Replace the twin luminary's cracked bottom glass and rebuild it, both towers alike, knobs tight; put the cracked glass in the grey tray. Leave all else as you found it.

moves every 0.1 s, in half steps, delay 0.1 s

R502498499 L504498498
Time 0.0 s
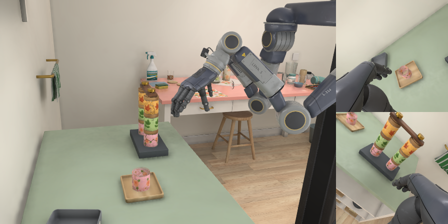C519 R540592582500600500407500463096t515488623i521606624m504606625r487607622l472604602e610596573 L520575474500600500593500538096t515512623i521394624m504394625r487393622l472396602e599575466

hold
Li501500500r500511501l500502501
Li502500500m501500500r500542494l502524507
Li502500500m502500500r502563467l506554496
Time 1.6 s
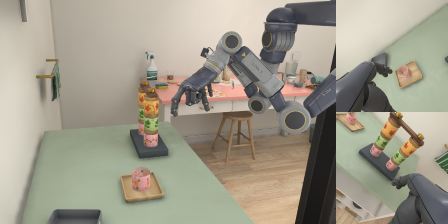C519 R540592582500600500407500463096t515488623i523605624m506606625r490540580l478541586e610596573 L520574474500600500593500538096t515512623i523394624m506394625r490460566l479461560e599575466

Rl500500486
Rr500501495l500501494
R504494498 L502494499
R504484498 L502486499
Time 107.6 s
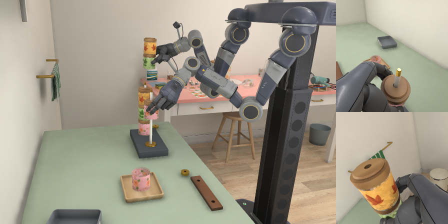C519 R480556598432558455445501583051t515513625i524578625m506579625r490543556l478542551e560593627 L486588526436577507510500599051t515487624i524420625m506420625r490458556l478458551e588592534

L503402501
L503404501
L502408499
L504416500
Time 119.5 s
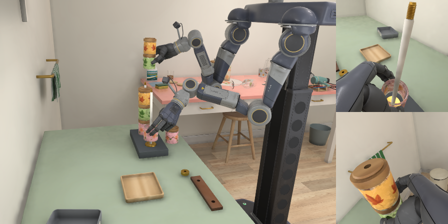C519 R480556598432558455445501583051t515513624i523579626m507579625r490543556l478542551e560593627 L486613526436576506510500600051t515487624i524421625m507421625r490457556l478458551e596595533

hold
L502506499499500498500
L502516499498500496500
L502518499
L502518499
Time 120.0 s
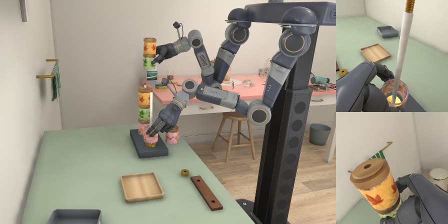C519 R480556598432558455445501583051t515513624i523579626m507579625r490543556l478542551e560593627 L486615526437577506510501600051t515487624i524421625m507421625r490457556l478458551e596595533

L504516500
L504512500
hold
L502500499
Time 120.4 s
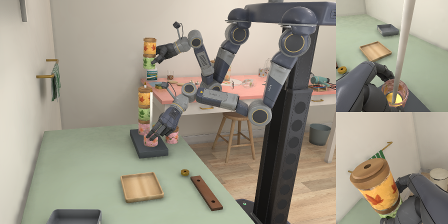C519 R480556598432558455445501583051t515513624i523579626m507579625r490543556l478542551e560593627 L486619526437578506510501600051t515487624i524421625m507421625r490457556l478458551e597595533

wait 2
Lt501486498i499506499m500507498
L503498501500498500500t500495500i500502500m500503500
Lt500501500i500499500m500499500
Rt504535491 L504496498500502500500
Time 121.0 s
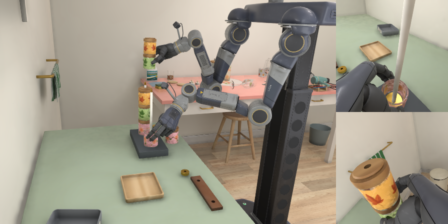C519 R480556598432558455445501583051t515513624i523579626m507579625r490543556l478542551e560593627 L486619526437578505509501600052t515488624i524421625m507420625r490457556l478458551e596595533

L510490498t500501500i500498500m500498500
L518480497t500502500i500497500m500497500
L532464498t500508500i500492500m500492500r500501502l500501501
L542454497t500509500i500490500m500490500r500504503l500500503
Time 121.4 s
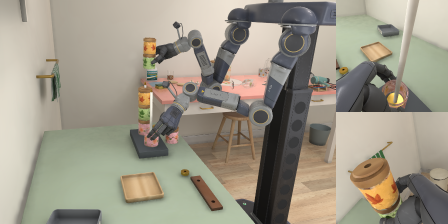C519 R480556598432558455445501583051t516513625i523579626m507579625r490543556l478542551e560593627 L488617526437578506510501599057t515490624i524418625m507418625r490457556l478458551e598595532

L556454505r500501505l500501504
L568460513t500502500r500501504
L581468527500504500500t500504500i500496500m500496500r500500506l501503504
L586474540499508498500l501502503
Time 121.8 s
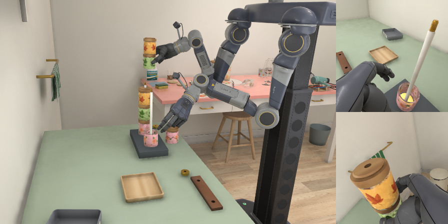C519 R480556598432558455445501583051t516513625i523579626m507579625r490543556l478542551e560593627 L500607527437578506510501599075t515499625i524408626m507408625r490459560l478459555e605597530

L577484559499518498500r500500504l501501503
L561498574499526498500
L539512568501526497500l500500501
L520520552501520497500
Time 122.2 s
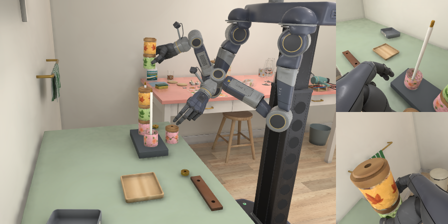C519 R480556598432558455445501583051t516513625i523579626m507579625r490543556l478542551e560593627 L516604540439578514523501597082t515502625i524405626m507405625r490460565l479461559e615598525

L503522533502512499500
L492520516
Rt502535491 L494512507
hold
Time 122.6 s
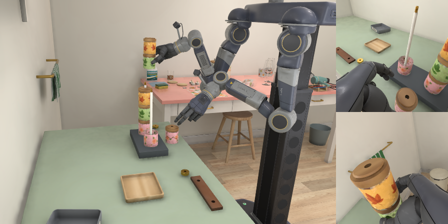C519 R480556598432558455445501583051t516513625i523579626m507579625r490543556l478542551e560593627 L517609548442579520532500595082t515502625i524405626m507405625r490460566l478461559e617598524

hold
hold
Li499499500m499501500
Lt500502500i497496500m499514498
Lt500506499i495493499m498539481
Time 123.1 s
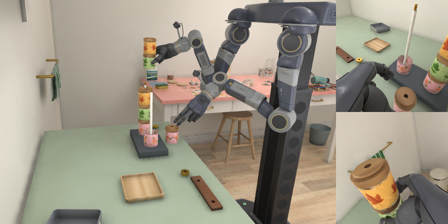C519 R480556598432558455445501583051t515513625i523579626m507579625r490543556l478542551e560593627 L517609549442579520532500595082t515502625i524405626m507405625r490460566l478461559e617598524

Lt500509499i493492499m499545463
Lt500508499i494494499m501531457
Lm501513473
Li499499500
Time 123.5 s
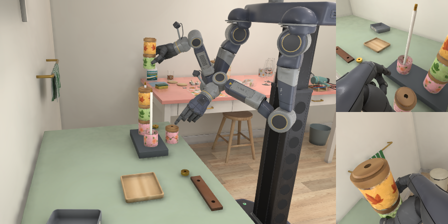C519 R480556598432558455445501583051t515513625i523579626m507579625r490543556l478542551e560593627 L517609549442579520532500595072t515511623i516395624m505453589r490460566l478461559e617598524

Lm500501494
hold
hold
hold
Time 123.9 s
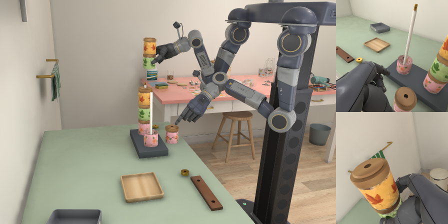C519 R480556598432558455445501583051t515513625i523579626m507579625r490543556l478542551e560593627 L517609549442579520532500595071t515512623i515395624m506456575r490460566l478461559e617598524

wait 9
L496508500t500487502i500514502
Rt501535491 L490518502t500491502i500509502
L483530505t500490502i500510502m501500498r500500499l500499499
L476536506t500497500i500504500m501500500r500500501l500500501
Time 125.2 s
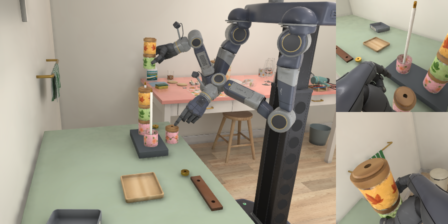C519 R480556598432558455445501583051t515513624i523579626m507579625r490543556l478542551e560593627 L515611549442579520532500595058t515503625i515404626m506456575r490460566l478461559e616598524

L474536506i500503499r500500501
L480530508m500500501
L485522506t500498500i500502500
L491514504t500497499l501500500
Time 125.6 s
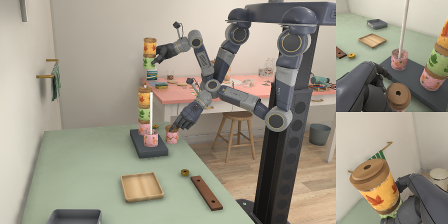C519 R480556598432558455445501583051t514514624i523579626m507580625r490543556l478542551e560593627 L510619550442579520532500595053t515500625i516408625m507456575r490460566l478461560e614598526

L496506502
Lt500497500
Lt500495501i500507500m500500499r500500499l500500499
Rt504535491 Lt500499500i500500499
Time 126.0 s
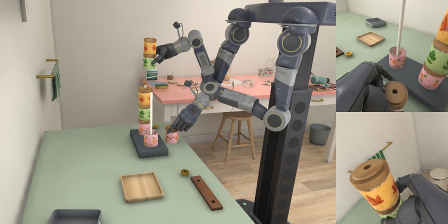C519 R480556598432558455445501583051t514514624i523579626m507580625r490543556l478542551e560593627 L508621551442579520532500595048t515497624i516410626m506456575r490460566l479461560e613598526

Lt500497500i500501500
Lt500490500i500508500
Lt500489500i500513500m500500501
Lt500490500i500511500
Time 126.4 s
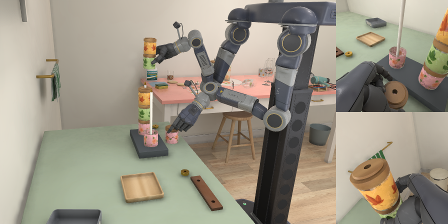C519 R480556598432558455445501583051t514514624i523579626m507580625r490543556l478542551e560593627 L508621551442579520532500595041t515492625i516415626m507456574r490460566l479461559e613598526

Lt500499500i500502500
Lt500493499i500507499m500500498r500500498l500499499
Lt501486498i501514498m500500497r500500497l501500497
Lt501485498i501515498m500500497l501500497
L502498499t501482498i501517498m500500497r500500497l501499497
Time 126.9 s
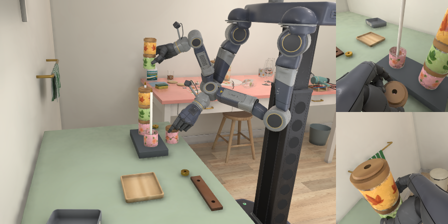C519 R480556598432558455445501583051t514514624i523579626m507580625r490543556l478542551e560593627 L508621551442579520532500595035t515489624i515420625m507456572r490460563l479461557e613598526

L502488499m500500497r500500497l501500498
L502476499i502517498m500500497l500500498
L503462497m500500497r500500497l500500498
L502450495500498500500
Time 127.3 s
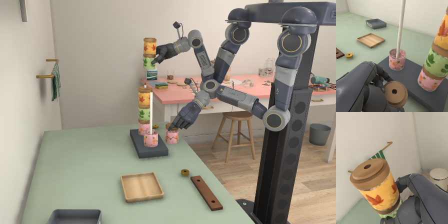C519 R480556598432558455445501583051t514514624i523579626m507580625r490543556l478542551e560593627 L508619551442579520532500595035t515488624i515420625m507456569r491460561l479461555e612598527

L499438483498496501500m500500497r500499497l500499498
L498428470498492501500
L499420461500490500500m500500497r499499498
Rt505535491 L497412456500490500500r499499499l500499499
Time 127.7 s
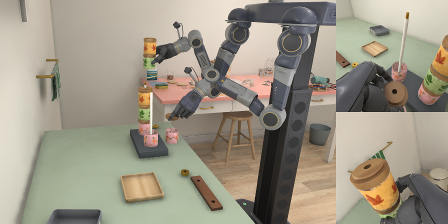C519 R480556598432558455445501583051t514514624i523579626m507580625r490543556l478542551e560593627 L508603546441579517528500596035t515488624i515420625m507456565r491459557l479460552e609598529

L496410454500488500500
L496412454500488500500m500499499r500498499l500499499
L497412456500488500500e448482531
L499410455500488500500
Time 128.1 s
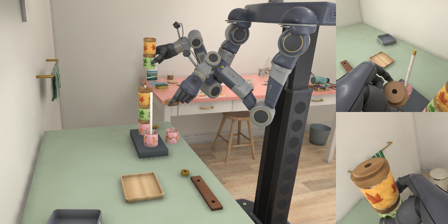C519 R480556598432558455445501583051t516513625i523579626m507579625r490543556l478542551e560593627 L506584536440579512520500598035t515488624i515420625m507455563r490457556l478458551e600596533

L499414455500488500500
L496420458500490500500
L485438469498492501500
L474458480498494501500
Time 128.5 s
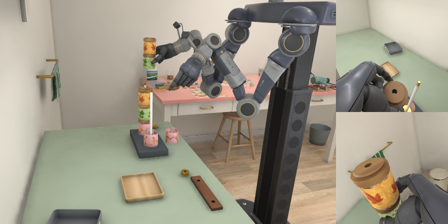C519 R480556598432558455445501583051t516513625i523579626m507579625r490543556l478542551e561593627 L505566527439579508512500599036t515488624i515420625m507455563r490457556l478458551e586590539

Rt502535491i499484498 L473478492
L478490498
L489498500
hold
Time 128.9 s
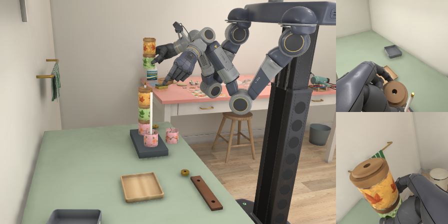C519 R480556598432558455445501583051t516513625i524579626m507579625r490543556l478542551e561593627 L499562525439579506510501599036t515488624i515420625m507455563r490457556l478458551e579586541

hold
hold
L490498502
L475498502
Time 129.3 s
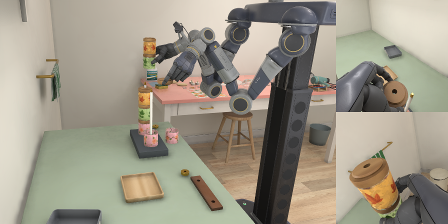C519 R480556598432558455445501583051t516513625i524579626m507579625r490543556l478542551e561593627 L499562525439579506510501599036t515488624i515420625m507455563r490457556l478458551e579586541

L462498503503500501500
L454500504
L458502504
L468506502
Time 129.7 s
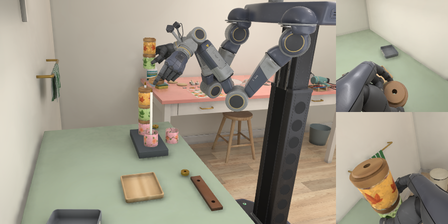C519 R480556598432558455445501583051t516513625i524579626m507579625r490543556l478542551e561593627 L489562526439579507510499599036t515488624i515420625m507455563r490457556l478458551e574583542

L486514502
L498524501
L504530500
L504530498
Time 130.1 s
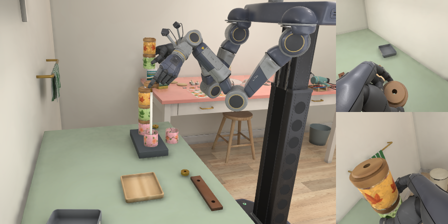C519 R480556598432558455445501583051t516513625i524579626m507579625r490543556l478542551e561593627 L486567526439579507510500599036t515488624i515420625m507455563r490457556l478458551e574582541

L504534498
L502542499
L502556499
Rt501535490m499481494 L504570498
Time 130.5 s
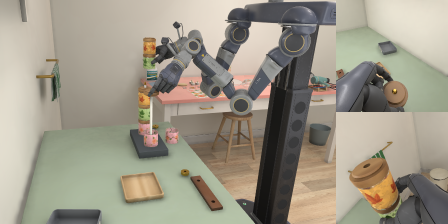C519 R480556598432558455445501583051t516513625i524579626m507579625r490543556l478542551e561593627 L486575526439579507510500599036t515488624i515420625m507455563r490457556l478458551e579586540

L504576498
L504578498
L504578498
L504578500
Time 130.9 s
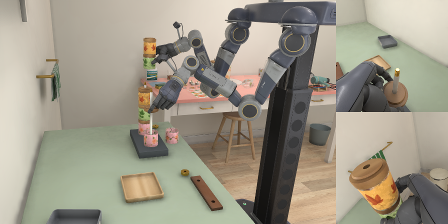C519 R480556598432558455445501583051t514513624i524579626m506580625r490543556l478542551e561593627 L486593526439579507510500599036t515488624i515420625m507455563r490457556l478458551e587591537

L503574501
L502568499
L504552498
L504534498t502483498
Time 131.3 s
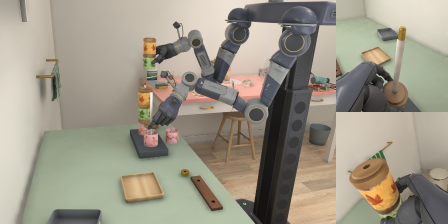C519 R480556598432558455445501583051t514513624i524579626m506580625r490543556l478542551e561593627 L486609526439579507510500599036t515488624i515420625m507455563r490457556l478458551e593593534

Rt504535491 L502520499
L502514499
hold
hold
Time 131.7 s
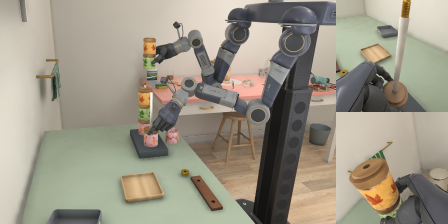C519 R480556598432558455445501583051t515513624i524579626m506579625r490543556l478542551e561593627 L486614526439579507510500599036t515488624i515420625m507455563r490457556l478458551e595594534

hold
L503498501500498500500t501491499i500509499
L503498501500496500500t499500500i500501500
L502498499500500500500t500501500i500498500
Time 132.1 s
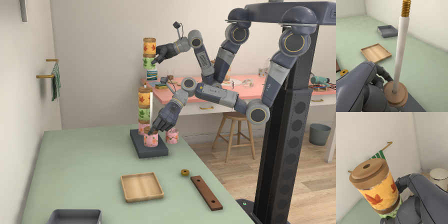C519 R480556598432558455445501583051t515513624i524579626m506579625r490543556l478542551e561593627 L486613527439579506509500600036t515489624i515420625m507455563r490457556l478458551e595594534

L504498498t500502500i500497500
Lt500503500i500497500
R504496498 L506496500500498500500t500501500i501500500
R503496492501498502500 L511488500t500508500i500492500m500501504r500501502l500501501
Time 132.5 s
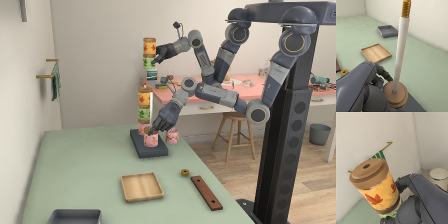C519 R480556598432558455445501583051t515513624i524579626m506579625r490543556l478542551e561593627 L486613526439579506510500600041t515492624i515416625m507455563r490457556l478458551e595594534

R505498481 L516478498i500491500m500502507r500502506l501502505
R506500463500496500500 L529466497500502500500m500502507r500501504l500501504
R507498445500494500500 L540456496m500500506r500503504l500501503
R509498429500492500500 L554456504m500499504r500502504l500500502
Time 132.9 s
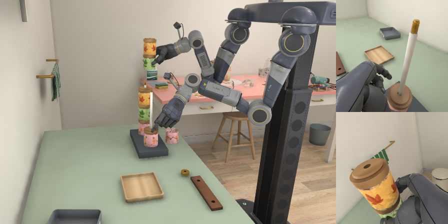C519 R480556592433557453443500582051t515513624i524579626m506579625r490543556l478542551e560593626 L491608526439579506510500600051t515499624i515408625m507457570r490459561l478460555e597595533

R511500417500492500500 L567462509500502500500m500499503
R511498413500490500500 L575468508499504498500l501500502
R510498409500490500500 L576476501497508497500t500496500i500504500r500499502l501501503
R510498411500490500500e465480469 L563490476492516492500t500495500i500505500
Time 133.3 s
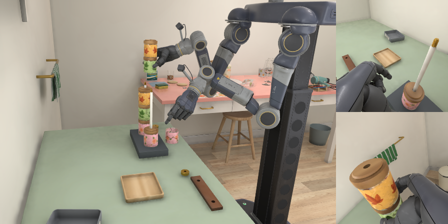C519 R482556574436558449437500578051t515513624i524579626m506579625r490543556l478542551e555590621 L505600527439579507512500599052t515499624i515407625m507456574r490461564l479460557e605597530

R510498411500490500500 L547504446490526487500t500495500i500505500
R509500412502490499500 L533516423487534484500t500495500i500505500
R510500411502488499500 L528522410484538483500t500495500i500505500
R510498411500488500500 L527524404484540483500
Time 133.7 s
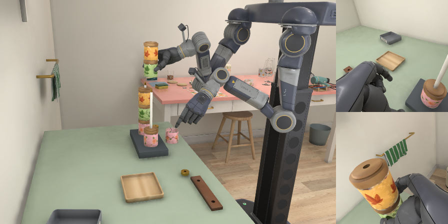C519 R484556554441558445432500573051t515513624i524579626m506579625r490543556l478542551e548586613 L515602515450586512533506594042t515493624i515414625m507456574r490460566l479461559e617598525

R511498413498490501500 L528524406484542483500
R509498418499492498500 L526524407483542481500t500495500i500505500
R508498427499492498500e483474466 L527524409482540482500t500499500i499500500
R507504443500492500500 L525524409482540482500t500501500i500499500
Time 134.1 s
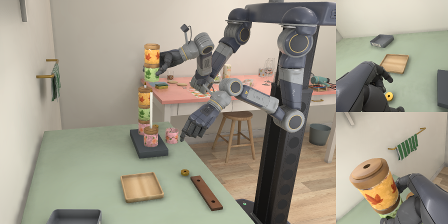C519 R486556534445559441427500568051t515513624i524579626m506579625r490543556l478542551e545581603 L521608493467593515561509578035t515488624i515419626m507456574r490460566l479461559e623598525

R506514463500494500500 L525526409483542481500
R505532481 L526524411483542481500i500499500
R502548495 L526524411482542482500
R502554504 L526524411482542482500
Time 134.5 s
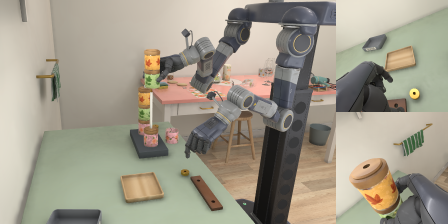C519 R486562526447559439425500566051t515513624i524579626m506579625r490543556l478542551e545579600 L527614473485598510583507555038t515490624i515417626m507456574r490460566l479461559e613598527

R502552506 L525526416484540483500
R503538503 L521530431486534486500
R503522503 L516532450489524489500
R502508504t505535491 L511530474492512492500
